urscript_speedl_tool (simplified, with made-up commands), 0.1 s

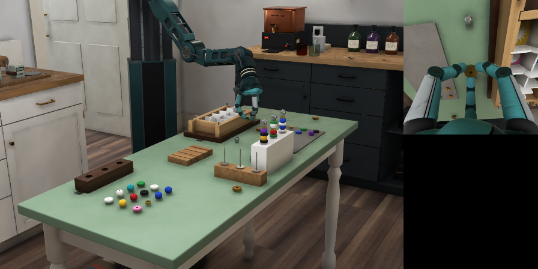R 181 555 1993, -1 100 0, -35 0 94, 21, tips 0 -18 152, 16 9 153, -17 10 152. Base. Camera 644, -1 30 95, 100 2 0

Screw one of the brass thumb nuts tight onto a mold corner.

speedl(in_tool([0.015, 0.013, -0.013, 0.03, -0.03, -0.01]), a=5)
rq_move(244)
set_thumb([0.000, 0.000, 0.000])
set_index([0.000, 0.000, 0.000])
set_middle([0.000, 0.000, 0.000])
set_base([0.003, 0.000, -0.01])
